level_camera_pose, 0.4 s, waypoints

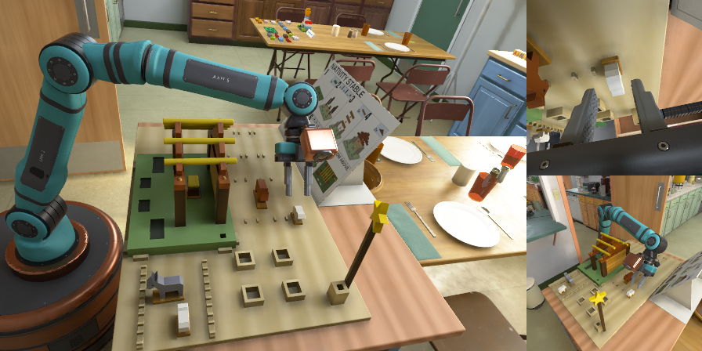R 162 533 656, 11 81 -58, 98 -1 18, 38. Base. Camera 1530, 8 60 80, 99 -14 0
R540633414511581442598499518038 B500500500

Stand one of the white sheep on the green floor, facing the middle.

R541642407
